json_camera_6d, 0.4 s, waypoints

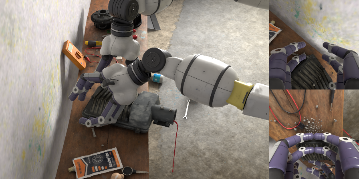R -67 -1 1488, -8 89 46, 94 22 -26, 0, tips 29 -12 210, 29 11 210, -29 11 208, -29 -11 208. L -189 69 1352, -79 49 36, -42 -87 26, 70, tips 29 48 233, 29 -48 233, -29 -49 233, -29 48 233. Camera 1035, -2 -73 -68
{"right": {"position": [-0.067, -0.001, 1.488], "rotation": [0.326, -0.410, 0.852, 0.942, 0.216, -0.257], "gripper": 0.000, "thumb": [0.029, -0.012, 0.210], "index": [0.029, 0.011, 0.210], "middle": [-0.029, 0.011, 0.208], "ring": [-0.029, -0.011, 0.208]}, "left": {"position": [-0.189, 0.069, 1.352], "rotation": [-0.445, -0.052, -0.894, -0.421, -0.869, 0.260], "gripper": 0.070, "thumb": [0.029, 0.048, 0.233], "index": [0.029, -0.048, 0.233], "middle": [-0.029, -0.049, 0.233], "ring": [-0.029, 0.048, 0.233]}}

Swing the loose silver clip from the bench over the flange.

{"right": {"position": [-0.067, 0.006, 1.494], "rotation": [0.328, -0.423, 0.845, 0.942, 0.215, -0.258], "gripper": 0.000, "thumb": [0.029, -0.011, 0.209], "index": [0.029, 0.009, 0.209], "middle": [-0.029, 0.012, 0.209], "ring": [-0.029, -0.012, 0.209]}, "left": {"position": [-0.203, 0.066, 1.339], "rotation": [-0.529, -0.227, -0.818, -0.244, -0.882, 0.403], "gripper": 0.070, "thumb": [0.029, 0.047, 0.233], "index": [0.029, -0.048, 0.233], "middle": [-0.029, -0.048, 0.233], "ring": [-0.029, 0.048, 0.233]}}
